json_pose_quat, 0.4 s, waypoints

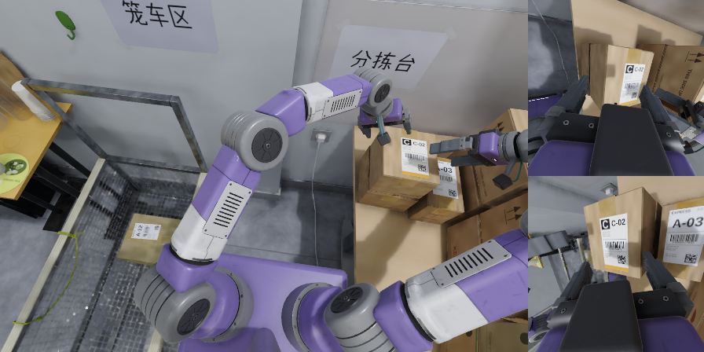R 470 -427 997, 28 51 -81, 6 -85 -52, 94. L 531 -276 998, 17 -53 -83, -12 -85 52, 94. Camera 32 8 1612, 45 6 -89, 14 -99 0
{"right": {"position": [0.470, -0.427, 0.997], "rotation": [0.272, -0.952, 0.011, -0.142], "gripper": 0.094}, "left": {"position": [0.531, -0.276, 0.998], "rotation": [0.273, 0.957, -0.032, 0.098], "gripper": 0.094}}

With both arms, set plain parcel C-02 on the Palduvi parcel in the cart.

{"right": {"position": [0.473, -0.428, 0.995], "rotation": [0.268, -0.952, -0.013, -0.146]}, "left": {"position": [0.525, -0.307, 0.995], "rotation": [0.284, 0.947, -0.065, 0.133]}}
